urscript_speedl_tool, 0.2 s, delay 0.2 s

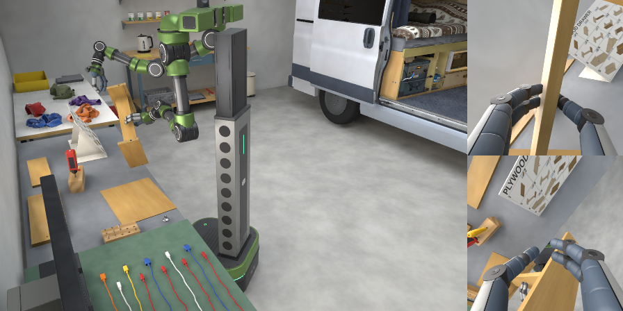R -799 602 2186, 2 100 5, 33 -5 94, 17, tips 0 -18 145, 12 17 147, -12 17 146. L -617 752 2030, -98 18 -12, 5 75 66, 8, tips 0 14 145, 12 -10 145, -12 -12 145. Base. Camera 1045, 0 43 90, 100 1 0

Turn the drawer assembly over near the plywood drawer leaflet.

speedl(in_tool([0.000, 0.002, 0.000, 0.00, 0.00, 0.00]), a=5) # right
rq_move(219) # right
set_thumb([0.000, 0.000, 0.000]) # right
set_index([0.000, 0.000, 0.000]) # right
set_middle([0.000, 0.000, 0.000]) # right
speedl(in_tool([0.013, 0.089, 0.008, 0.25, -0.28, 0.60]), a=5) # left
rq_move(255) # left
set_thumb([0.000, 0.000, 0.000]) # left
set_index([0.000, -0.004, 0.005]) # left
set_middle([0.000, 0.001, 0.005]) # left
set_base([0.000, 0.000, 0.00])
